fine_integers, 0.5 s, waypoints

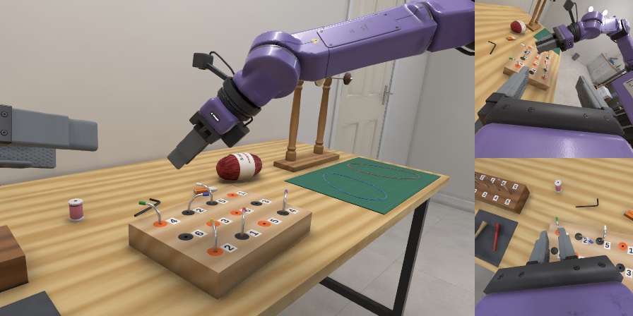R 637 92 182, 54 41 -74, 61 -79 1, 22. L 540 283 237, 18 -96 -21, -89 -25 39, 94. Camera 157 337 327, 77 -58 -26, -59 -81 6
63726,9181,18216,-25869,-8909,-10097,2215,54017,28298,23689,16651,-8872,9560,9400

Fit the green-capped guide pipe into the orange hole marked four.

63357,9022,18314,-25888,-8939,-10021,2215,54028,28299,23680,16665,-8863,9559,9400
